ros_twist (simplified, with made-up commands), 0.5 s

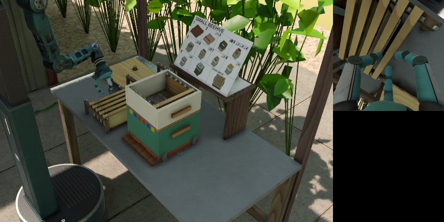R 381 -44 137, 0 -23 -97, 2 97 -23, 36, tips 0 -26 152, 23 13 153, -23 13 152. Base. Camera -522 -1620 1360, 52 61 -61, 77 -64 1

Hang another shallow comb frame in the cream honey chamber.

twist: {linear: {x: -0.002, y: 0.006, z: -0.016}, angular: {x: 0.01, y: 0.00, z: 0.00}}
gripper: {position: 0.037}
thumb: {thumb_x: 0.000, thumb_y: -0.002, thumb_z: 0.000}
index: {index_x: 0.002, index_y: 0.000, index_z: 0.000}
middle: {middle_x: 0.000, middle_y: 0.000, middle_z: 0.000}
cmd_vel: {linear: {x: 0.000, y: 0.000}, angular: {z: 0.000}}
